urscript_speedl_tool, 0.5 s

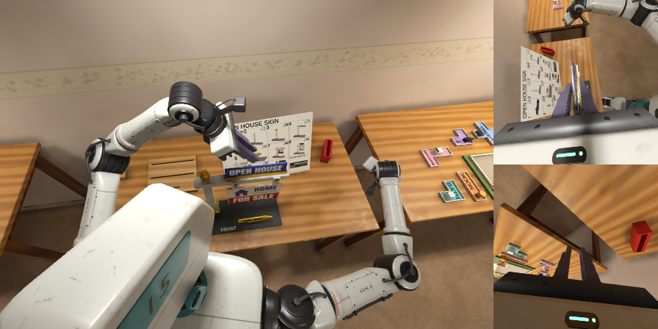R 572 852 459, 41 81 41, -71 0 70, 21. L 28 542 347, 54 84 9, 17 -1 -98, 21. Base. Camera 1008, 2 87 50, 100 -2 0

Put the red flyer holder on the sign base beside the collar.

speedl(in_tool([0.000, 0.001, 0.000, 0.00, 0.00, 0.00]), a=5) # right
rq_move(212) # right
speedl(in_tool([-0.001, 0.001, 0.000, 0.00, 0.00, 0.00]), a=5) # left
rq_move(213) # left
set_base([0.000, 0.000, 0.108])
